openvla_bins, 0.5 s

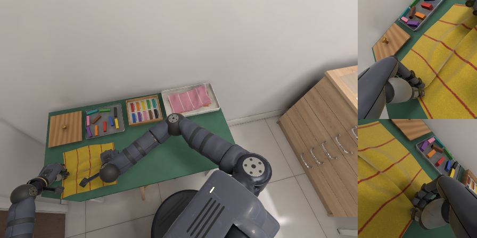R -327 218 902, -3 47 88, -48 -78 40, 7, tips 16 40 122, 21 60 124, 4 63 124, -12 60 121, -28 61 109. L -529 265 868, -3 47 88, 1 88 -47, 0, tips 14 -42 126, 21 -54 127, 4 -58 125, -13 -51 122, -27 -53 110. Base. Camera 924, 3 -47 -88

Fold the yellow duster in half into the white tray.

128 128 127 128 128 128 0 128 130 128 128 127 127 128 126 128 128 126 128 128 126 128 128 128 128 128 128 128 15 128 133 127 128 124 127 128 129 128 128 126 128 128 126 128 128 128 128
